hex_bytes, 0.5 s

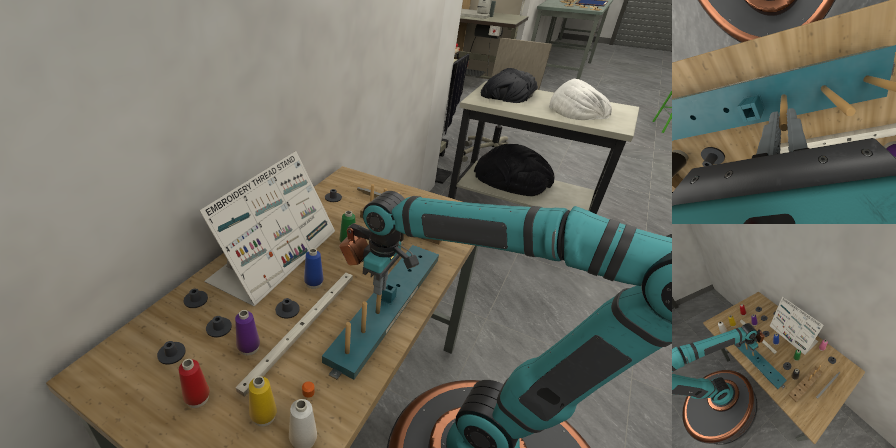R 117 768 834, 0 100 0, -54 0 -84, 11. Base. Camera 883, 0 57 82, 100 -1 0

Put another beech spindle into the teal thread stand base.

8027FF81E8047EA800C43800800800
